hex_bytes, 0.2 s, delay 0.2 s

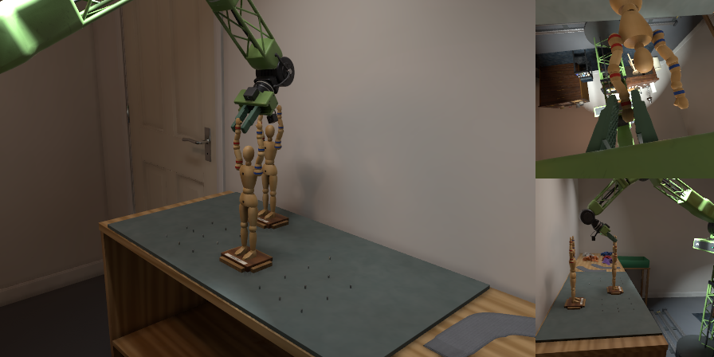R -80 265 1384, -43 60 -67, 84 -1 -54, 22. Base. Camera 1487, 0 28 96, 100 -1 0

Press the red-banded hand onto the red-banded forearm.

7EC803788800800800CBE800800800
